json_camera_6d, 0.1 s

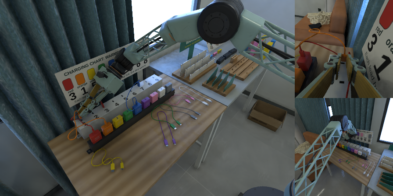R -322 67 855, -62 78 -1, -66 -52 55, 16. Camera 744, -2 -75 -66
{"arm": {"position": [-0.322, 0.067, 0.855], "rotation": [-0.422, -0.349, -0.837, -0.658, -0.518, 0.547], "gripper": 0.016}}

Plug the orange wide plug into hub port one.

{"arm": {"position": [-0.321, 0.069, 0.856], "rotation": [-0.422, -0.349, -0.837, -0.658, -0.517, 0.547], "gripper": 0.000}}
